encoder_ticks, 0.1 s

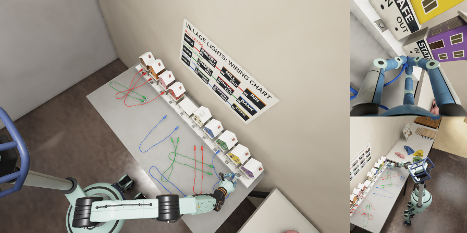R joints 39 65 67 -64 -39 105, 685 -414 63, 90 -4 -42, 17 -87 46, 5, tips 0 -13 145, 5 2 142, -11 7 145. Torso joints 285. Base. Camera 322 -143 1247, 27 23 -93, 74 -67 5
2494,2789,2808,1323,1599,3238,5,0,-13,145,5,2,142,-11,7,145,285,0,0,2048

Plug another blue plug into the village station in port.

2494,2789,2809,1325,1599,3236,0,0,1,137,-2,-2,138,2,-8,135,285,0,0,2048
